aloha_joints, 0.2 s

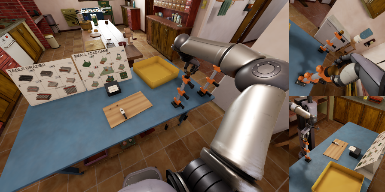R joints 141 41 30 75 -85 -95 109, 523 -397 320, 0 0 -100, -12 -99 0, 19, tips 5 24 103, 22 55 105, 5 56 105, -9 36 47. Torso joints 828. Base. Head -15 49. Camera 128 -23 659, 64 -17 -75, -26 -97 0
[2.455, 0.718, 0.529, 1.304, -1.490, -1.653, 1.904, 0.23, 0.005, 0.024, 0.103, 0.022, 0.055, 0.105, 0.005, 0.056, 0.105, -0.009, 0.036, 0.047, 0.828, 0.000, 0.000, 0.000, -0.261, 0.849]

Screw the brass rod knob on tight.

[2.451, 0.714, 0.532, 1.290, -1.482, -1.663, 1.901, 0.08, 0.003, 0.024, 0.103, 0.022, 0.054, 0.104, 0.005, 0.059, 0.105, -0.009, 0.035, 0.047, 0.829, 0.000, 0.000, 0.000, -0.261, 0.848]
